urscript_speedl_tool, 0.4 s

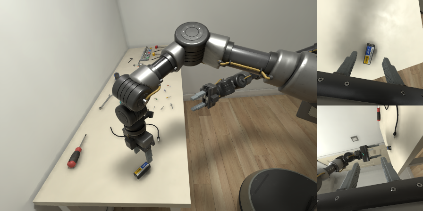R 101 480 659, -85 0 -53, 0 100 0, 50. L -125 521 426, -1 100 1, 73 1 -69, 60. Camera 606, -7 58 81, 99 13 0

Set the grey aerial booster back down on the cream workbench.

speedl(in_tool([0.000, 0.000, 0.000, 0.00, 0.00, 0.00]), a=5) # right
rq_move(139) # right
speedl(in_tool([0.000, 0.001, -0.043, 0.00, 0.00, 0.00]), a=5) # left
rq_move(115) # left
